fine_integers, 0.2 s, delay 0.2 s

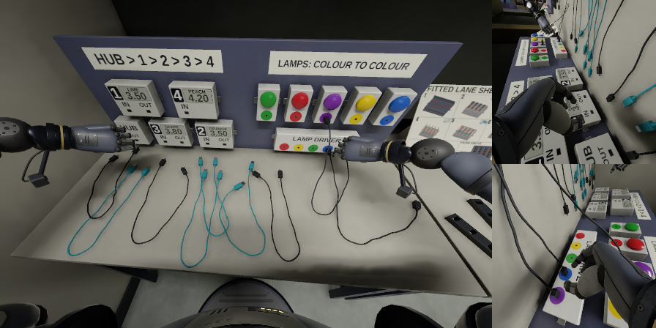R 549 -342 913, 74 -8 -67, 10 99 0, 18, tips 15 24 124, 15 70 125, 6 44 72, -10 40 64, -21 39 58. L 531 382 969, 74 -5 -67, 7 100 0, 17, tips 15 -24 124, 15 -70 125, 6 -43 74, -10 -40 66, -21 -40 59. Base. Head 0 48. Camera 129 0 1325, 67 0 -74, 0 -100 0
54937,-34189,91344,1157,22995,-538,1762,1515,2395,12439,1527,6953,12529,624,4362,7224,-999,4020,6358,-2121,3915,5811,53096,38200,96877,773,23009,-359,1737,1500,-2396,12388,1524,-6967,12523,585,-4299,7434,-989,-4002,6592,-2117,-3956,5946,0,0,0,8,8381

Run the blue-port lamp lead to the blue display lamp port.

48216,-41037,91058,3091,22870,-1408,1797,1548,2395,12436,1470,6944,12531,575,4351,7411,-998,3994,6585,-2127,3927,5971,53080,38191,96885,772,23007,-355,1686,1500,-2395,12388,1577,-6857,12516,572,-4315,7461,-992,-3995,6581,-2183,-3966,5906,-19,0,-4,5,8377
